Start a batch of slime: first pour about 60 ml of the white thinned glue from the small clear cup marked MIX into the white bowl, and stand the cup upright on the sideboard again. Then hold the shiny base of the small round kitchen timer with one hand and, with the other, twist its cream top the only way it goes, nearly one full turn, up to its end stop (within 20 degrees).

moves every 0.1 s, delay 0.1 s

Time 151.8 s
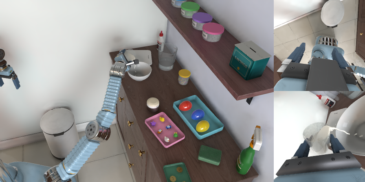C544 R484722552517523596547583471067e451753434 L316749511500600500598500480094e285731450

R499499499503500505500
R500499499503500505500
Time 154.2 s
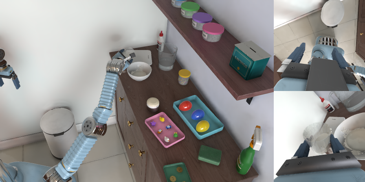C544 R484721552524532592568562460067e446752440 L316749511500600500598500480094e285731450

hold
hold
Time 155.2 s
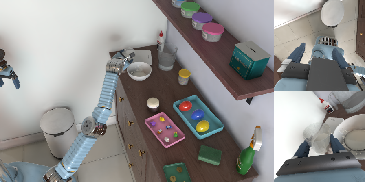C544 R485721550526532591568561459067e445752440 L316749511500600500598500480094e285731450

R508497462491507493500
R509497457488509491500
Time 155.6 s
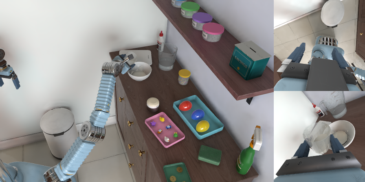C544 R488720536539540583569547445067e446746428 L316749511500600500598500480094e285731450

R510497461488511489500
R509497461489511488500
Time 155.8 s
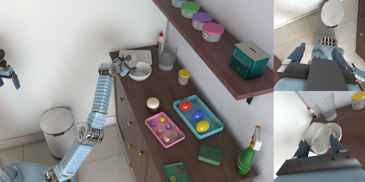C544 R491720528548543576568537436067e445743423 L316749511500600500598500480094e285731450

R509499461489512488500
R509506462490512488500
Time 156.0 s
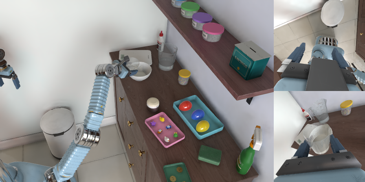C544 R493720520558544569565526429067e442740418 L316749511500600500598500480094e285731450

R508515464491512487500
R507528471492512487500
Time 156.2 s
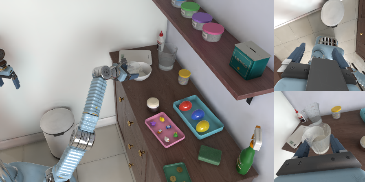C544 R495722513567543561561515422067e437736412 L316749511500600500598500480094e285731450

R505539479492511489500
R503544488495507493500 L500499500
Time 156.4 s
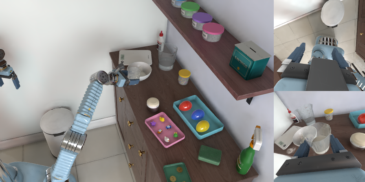C544 R496728507576539552555506416067e430732406 L316749511500600500598500480094e285731450

R501543492497503497500
R500535495499501499500
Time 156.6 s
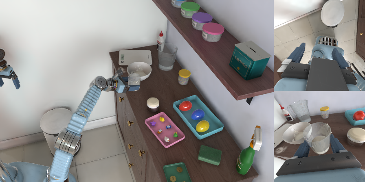C544 R497738505580537548551501414067e425730403 L316749511500600500598500480094e285731450

R500526497
R499515499
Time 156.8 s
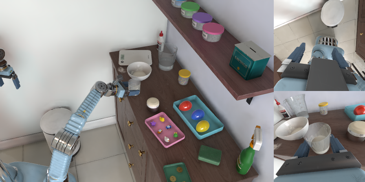C544 R497745505580537547551500414067e422729402 L316749511500600500598500480094e285731450

R499508499500500500527
hold
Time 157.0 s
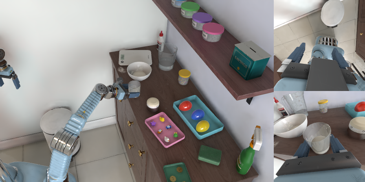C544 R497748504580537547551500414067e422729402 L316749511500600500598500480094e285731450

hold
hold
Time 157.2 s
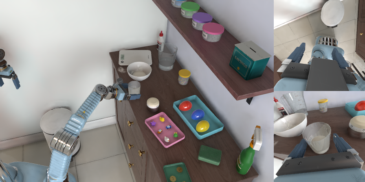C544 R497749504580537547551500414094e421729402 L316749511500600500598500480094e285731450

hold
hold
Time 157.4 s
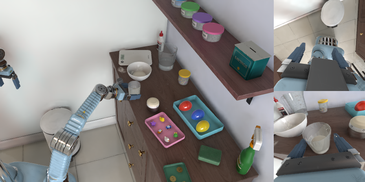C544 R497749504580537547551500414094e422729402 L316749511500600500598500480094e285731450

hold
hold
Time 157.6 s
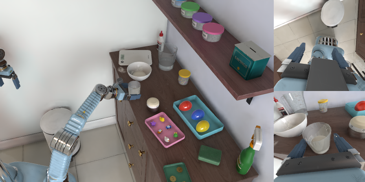C544 R497749504580537547551500414094e422729402 L316749511500600500598500480094e285731450

hold
R499498500
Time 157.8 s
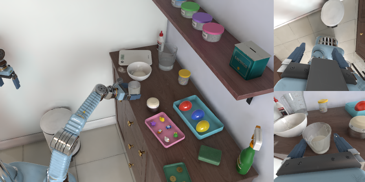C544 R497749504580537547551500414094e422729402 L316749511500600500598500480094e285731450

hold
hold
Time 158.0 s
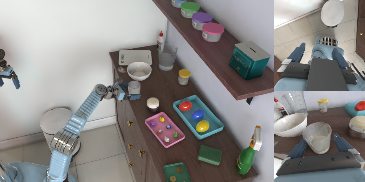C544 R497749505580537547551500414094e422729402 L316749511500600500598500480094e285731450

hold
R493493495
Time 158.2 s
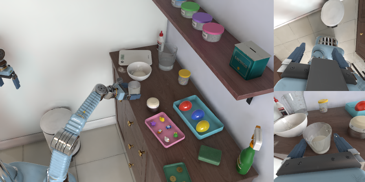C544 R497748505580537547551500414094e422729402 L316749511500600500598500480094e285731450

R486487490
R476478482500501500500
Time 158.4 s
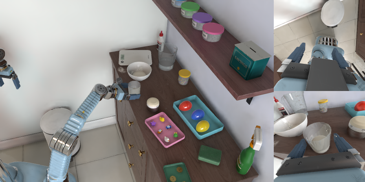C544 R496747504580537547551500414094e421729402 L316749511500600500598500480094e285731450

R471473473500503500500
R476470458500512500500e455494487
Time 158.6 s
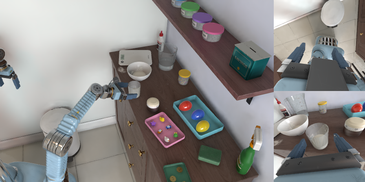C544 R491743500580537546550500413094e415727400 L316749511500600500598500480094e285731450

R489474446500522500494
R511486441500530499500
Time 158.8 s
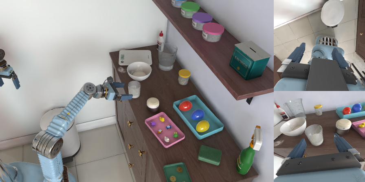C544 R487738493583537542545500411094e405726396 L316749511500600500598500480094e285731450

R529499444500531499500
R540513464500525498500
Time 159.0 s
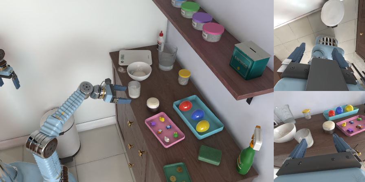C544 R489735479591536520522500402088e400725396 L316749511500600500598500480094e285731450

R541521486500516498500
R530520504500508499500e531503516
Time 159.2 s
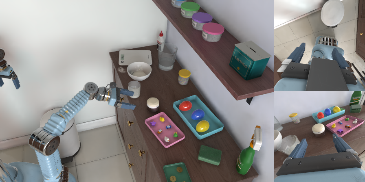C544 R498739473593535506506500400088e401725400 L316749511500600500598500480094e285731450

R518514510
R507505508
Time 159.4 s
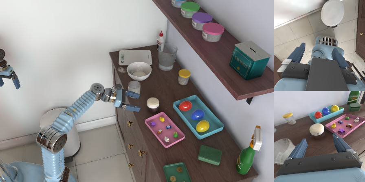C544 R503743475594535502502500400088e408726403 L316749511500600500598500480094e285731450

R502501503
R499498500
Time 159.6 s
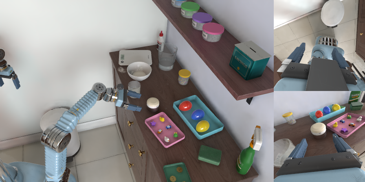C544 R505744476594535502502500400088e412727405 L316749511500600500598500480094e285731450

hold
hold
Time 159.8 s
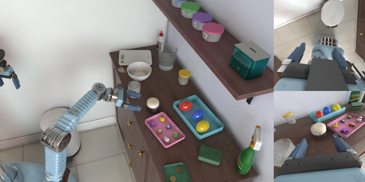C544 R504744476594535502502500400088e412727405 L316749511500600500598500480094e285731450

R506503500
R514507500501500500497
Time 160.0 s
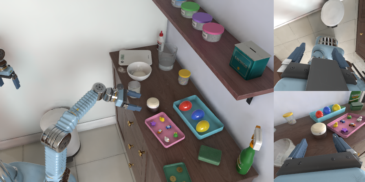C544 R504744477594535502502500400088e412727405 L316749511500600500598500480094e285731450

R525513500
R532514500500499499494
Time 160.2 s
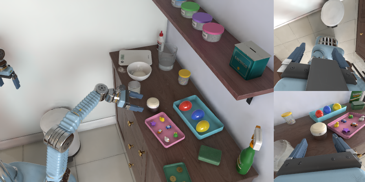C544 R508746477594535502502500400085e415727405 L316749511500600500598500480094e285731450

R533513500
R528508500500500499494
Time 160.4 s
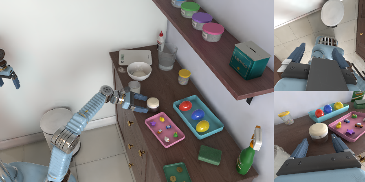C544 R515750477594534502502500400080e421729405 L316749511500600500598500480094e285731450

R517503500
R509500500
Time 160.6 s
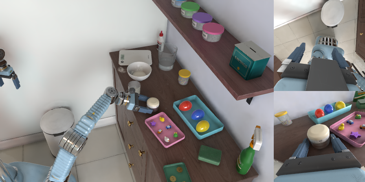C544 R520751477594534502502500400074e430732404 L316749511500600500598500480094e285731450

hold
hold
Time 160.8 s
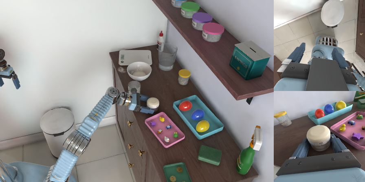C544 R522752477594534502502500400074e433733403 L316749511500600500598500480094e285731450

R499498499
R499499499500499500481
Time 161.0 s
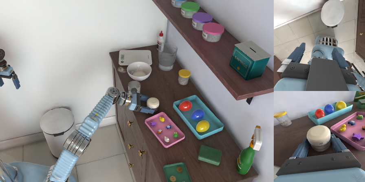C544 R522751478594534502502500400074e434733403 L316749511500600500598500480094e285731450

hold
R499498500
